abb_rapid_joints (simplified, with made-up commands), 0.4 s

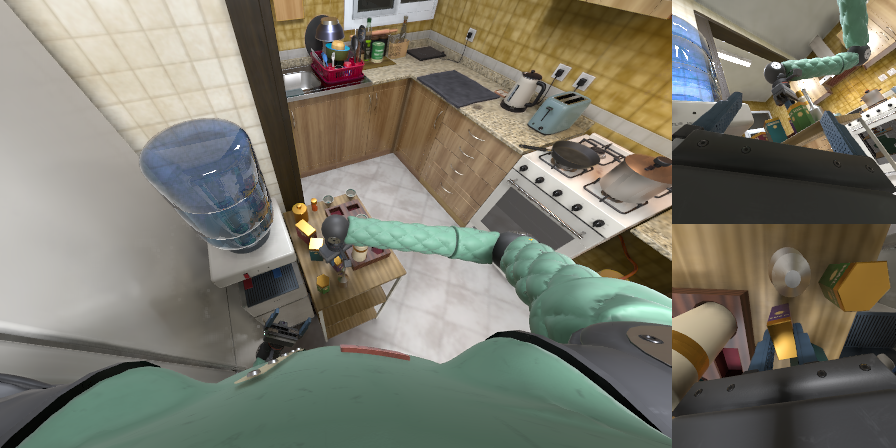R joints 42 34 -80 118 46 -91 46, 512 -33 65, 1 0 -100, -55 83 0, 26. L joints -31 0 0 91 147 -91 -6, 329 128 16, 41 -54 73, -18 -84 -52, 110. Torso joints 845. Base. Head -4 54. Camera 129 -7 831, 58 -4 -81, -7 -100 0
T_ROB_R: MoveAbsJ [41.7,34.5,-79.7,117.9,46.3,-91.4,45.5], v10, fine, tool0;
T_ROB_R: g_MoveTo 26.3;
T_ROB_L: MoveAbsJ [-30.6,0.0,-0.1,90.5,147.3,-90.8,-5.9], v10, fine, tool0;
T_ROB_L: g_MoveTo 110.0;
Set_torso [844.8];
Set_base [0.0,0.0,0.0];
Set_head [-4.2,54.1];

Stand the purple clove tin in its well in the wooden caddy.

T_ROB_R: MoveAbsJ [46.2,35.4,-78.1,120.7,51.7,-94.2,41.5], v200, fine, tool0;
T_ROB_R: g_MoveTo 0.4;
T_ROB_L: MoveAbsJ [-30.5,0.0,-0.1,90.4,147.3,-90.8,-5.9], v10, fine, tool0;
Set_base [0.1,0.0,0.0];
Set_head [-4.1,54.0];
